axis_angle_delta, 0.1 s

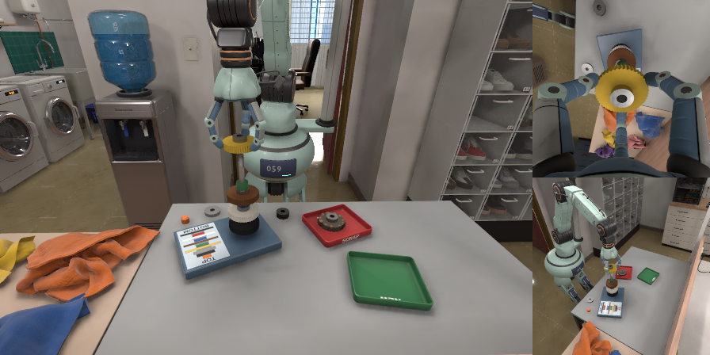R 475 -111 275, 1 0 -100, 97 -22 0, 69, tips 0 -42 146, 38 22 146, -37 22 146. Base. Camera 1043 -61 480, -89 1 -46, 1 100 0

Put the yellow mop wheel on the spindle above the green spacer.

position: 0.1 0.1 -0.6; rotation: -0.08 1.00 0.05 0.1; gripper: 5.5; thumb: 0.0 2.0 -0.6; index: -2.6 -1.5 -0.9; middle: 2.5 -1.4 -0.9
base: 0.0 0.0 0.0
